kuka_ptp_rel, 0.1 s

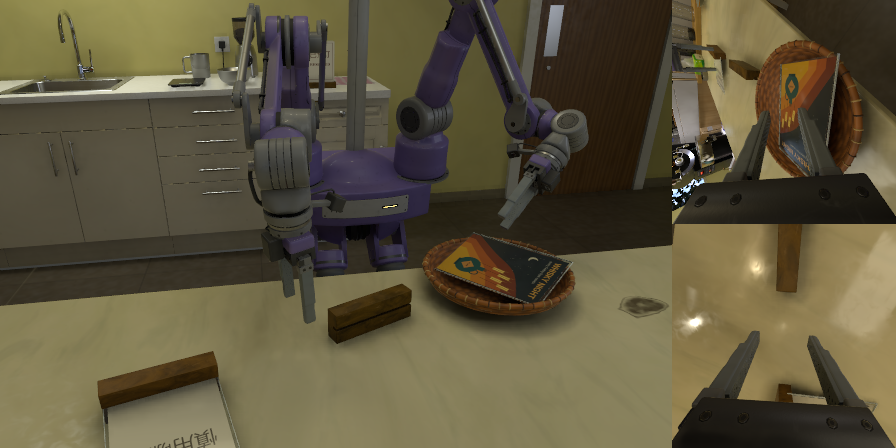R joints 6 44 104 4 89 64, 583 -229 100, -11 6 -99, 94 34 -9, 64. L joints 30 18 143 54 89 7, 382 215 125, 34 -69 -64, -50 45 -74, 36. Torso joints 288. Camera 1284 -276 535, -91 14 -40, 16 99 -1

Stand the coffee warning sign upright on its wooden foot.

R: PTP_REL {A1 -0.20, A2 0.14, A3 0.18, A4 -3.54, A5 -1.50, A6 0.88}
L: PTP_REL {A1 -1.48, A2 -0.83, A3 -0.74, A4 -0.57, A5 -0.75, A6 2.18}
